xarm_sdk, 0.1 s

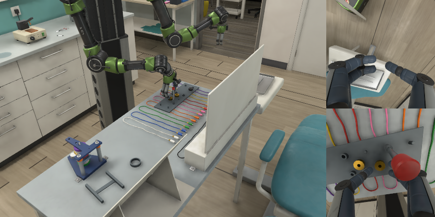R 329 172 46, 0 0 -100, 26 -97 0, 33, tips 0 -26 145, 12 25 146, -12 25 146. L 163 709 181, 0 0 -100, -60 80 -1, 17, tips 0 18 130, 12 -17 131, -12 -16 130. Base. Camera 1532 -634 909, -71 44 -55, 55 84 -3
right.set_servo_cartesian([329.0, 172.0, 46.1, 179.8, 0.0, 15.1])
right.set_gripper_position(225)
right.move_thumb(0.0, -25.6, 145.2)
right.move_index(11.5, 25.1, 146.3)
right.move_middle(-11.5, 24.7, 146.2)
left.set_servo_cartesian([162.6, 709.3, 180.8, -179.7, 0.0, -143.3])
left.set_gripper_position(116)
left.move_thumb(0.0, 17.8, 129.7)
left.move_index(11.5, -17.1, 131.3)
left.move_middle(-11.5, -15.9, 130.2)
base.move(0.0, 0.0, 0.0)

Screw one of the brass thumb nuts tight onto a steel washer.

right.set_servo_cartesian([327.8, 173.4, 30.5, 179.8, 0.0, 15.2])
right.move_thumb(0.0, -25.3, 145.5)
right.move_index(11.5, 25.4, 146.3)
right.move_middle(-11.5, 25.7, 146.5)
left.set_gripper_position(115)
left.move_thumb(0.0, 17.3, 129.7)
left.move_index(11.5, -17.6, 131.2)
left.move_middle(-11.5, -16.0, 130.2)
base.move(-0.1, 0.2, 0.0)
